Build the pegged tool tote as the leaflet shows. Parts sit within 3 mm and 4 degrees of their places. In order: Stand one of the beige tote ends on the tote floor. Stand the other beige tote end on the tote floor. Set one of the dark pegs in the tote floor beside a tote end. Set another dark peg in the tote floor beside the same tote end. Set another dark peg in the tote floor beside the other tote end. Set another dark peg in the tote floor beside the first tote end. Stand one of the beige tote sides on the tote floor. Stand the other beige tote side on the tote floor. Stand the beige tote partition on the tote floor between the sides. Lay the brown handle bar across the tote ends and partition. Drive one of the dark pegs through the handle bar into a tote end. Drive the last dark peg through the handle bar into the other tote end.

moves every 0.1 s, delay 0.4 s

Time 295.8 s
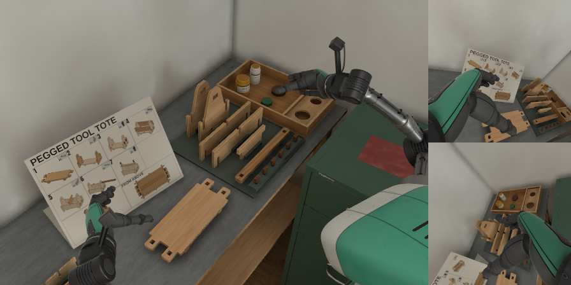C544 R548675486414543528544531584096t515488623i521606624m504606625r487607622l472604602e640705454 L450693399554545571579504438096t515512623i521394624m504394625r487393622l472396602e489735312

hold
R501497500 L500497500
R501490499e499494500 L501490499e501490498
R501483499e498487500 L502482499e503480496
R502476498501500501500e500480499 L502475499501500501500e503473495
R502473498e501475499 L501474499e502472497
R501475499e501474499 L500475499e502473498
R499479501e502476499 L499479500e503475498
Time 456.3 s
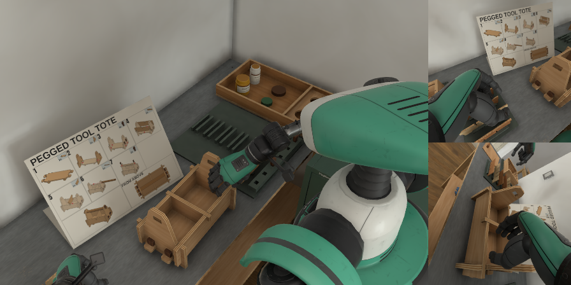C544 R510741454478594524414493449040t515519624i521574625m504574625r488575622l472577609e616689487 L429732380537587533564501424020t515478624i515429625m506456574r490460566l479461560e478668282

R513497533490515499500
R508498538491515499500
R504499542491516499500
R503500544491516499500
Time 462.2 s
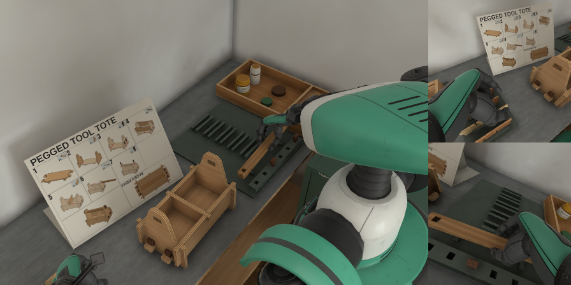C544 R545763520479595476422499562024t514527625i521567628m503567630r488575622l472577609e637676482 L429732380537587533564501424020t515478624i515429625m506456574r490460566l479461560e478668282

R490487499496500503500
R484481499494501506500
R481478498493501507500
R477473498492501508500
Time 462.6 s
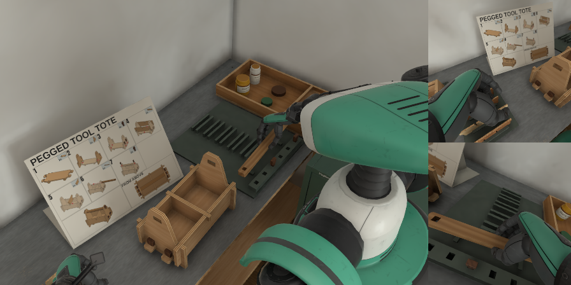C544 R545763520480595475422499562024t514529624i521568628m503568630r488575622l472577609e638675482 L429732380537587533564501424020t515478624i515429625m506456574r490460566l479461560e478668282

R476471496491501509500
R476477493492501508500
R479487489494501505500
R484496487497501503500
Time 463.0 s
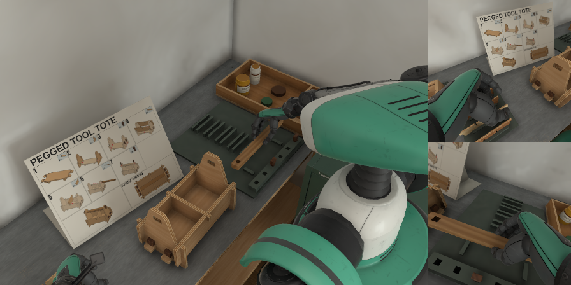C544 R538755519472591468422498563024t514529624i521568628m503568630r488575622l472577609e637676482 L429732380537587533564501424020t515478624i515429625m506456574r490460566l479461560e478668282

R489502488
R495502493
hold
hold
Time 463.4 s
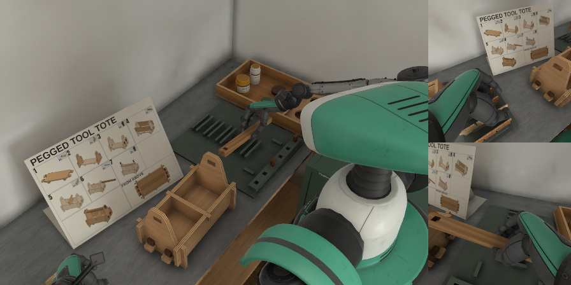C544 R528746516462583459423497564024t514529624i521568628m503568630r488575622l472577609e634677483 L429732380537587533564501424020t515478624i515429625m506456574r490460566l479461560e478668282

R501500500
hold
hold
hold
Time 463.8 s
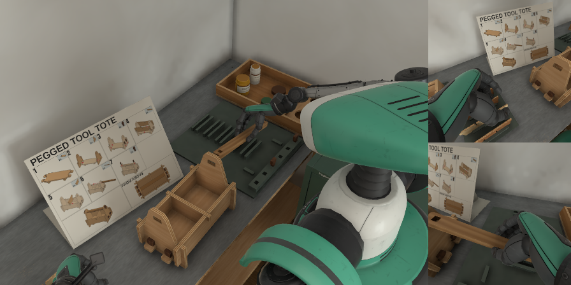C544 R525746512461582458424497565024t514529624i521568628m503568630r488575622l472577609e633678484 L429732380537587533564501424020t515478624i515429625m506456574r490460566l479461560e478668282

R500500499
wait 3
R498499496
R495498492501499501500
R494499491
